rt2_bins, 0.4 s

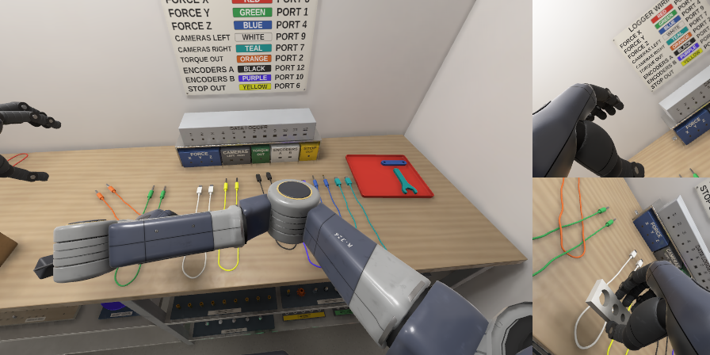R 384 211 1004, 4 -20 -98, 98 20 0, 30, tips 15 24 124, 20 70 125, 4 67 125, -12 63 122, -28 66 109. L 450 360 1246, 63 -11 -76, -75 14 -64, 80, tips 15 1 124, 21 -94 126, 4 -94 125, -13 -94 122, -27 -94 107. Base. Head -5 44. Camera 115 -5 1470, 71 -6 -70, -9 -100 0

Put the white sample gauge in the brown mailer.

0 128 128 128 128 128 128 216 128 128 128 128 128 128 129 129 129 128 128 128 128 128 128 128 128 128 128 128 128 43 128 128 128 128 128 128 128 128 128 128 128 128 128 128 128 128 135 128 128 128
